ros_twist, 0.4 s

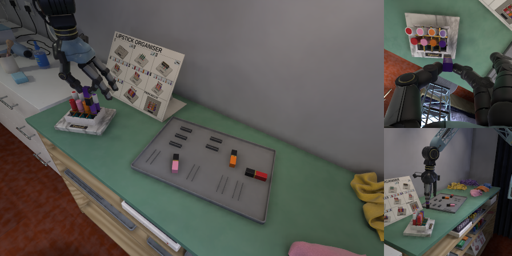R 640 184 189, 4 0 -100, 37 -93 1, 15, tips 0 -21 176, 30 94 176, 0 17 178, -30 95 176. Camera 224 -422 581, 70 30 -65, 45 -89 8

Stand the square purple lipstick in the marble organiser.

twist: {linear: {x: -0.006, y: 0.032, z: -0.011}, angular: {x: 0.00, y: 0.00, z: -0.01}}
gripper: {position: 0.001}
thumb: {thumb_x: 0.000, thumb_y: 0.000, thumb_z: 0.000}
index: {index_x: 0.000, index_y: 0.000, index_z: 0.000}
middle: {middle_x: 0.000, middle_y: 0.000, middle_z: 0.000}
ring: {ring_x: 0.000, ring_y: 0.000, ring_z: 0.000}
